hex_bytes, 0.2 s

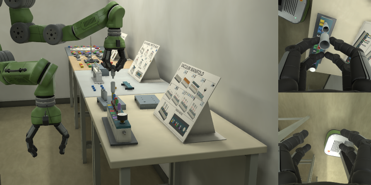R -292 449 1074, 0 100 0, -97 0 -25, 68, tips 18 -42 146, 18 42 146, -18 42 146, -18 -42 147. L -112 274 1604, -1 100 0, 89 1 45, 16, tips 19 15 147, 18 -17 147, -18 -7 144, -18 8 144. Base. Camera 1384, 0 23 97, 100 0 0

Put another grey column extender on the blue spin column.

80080080080080080075780080080080080080080080080080080080072A7CF93C800800800FD1800800800800800800800800800800800800800800800
